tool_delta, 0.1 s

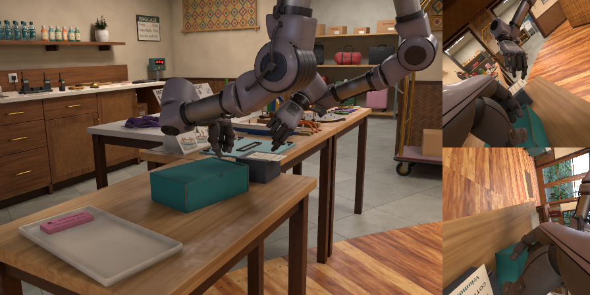R 157 275 1248, -56 80 22, -26 7 -96, 20, tips 15 22 124, 23 71 125, 5 44 74, -11 40 67, -27 37 60. L 1 257 1098, 15 96 22, -61 27 -75, 16, tips 15 -31 124, 22 -62 125, 5 -62 125, -12 -63 122, -32 -64 109. Base. Camera 406, 0 22 98, 100 2 0

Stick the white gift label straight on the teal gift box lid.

R518494498510483484501t500500500i500500500m500500501r500500500l500500500 L483513497495500503499t500500500i500499500m500499500r500500500l500500500 B500500500
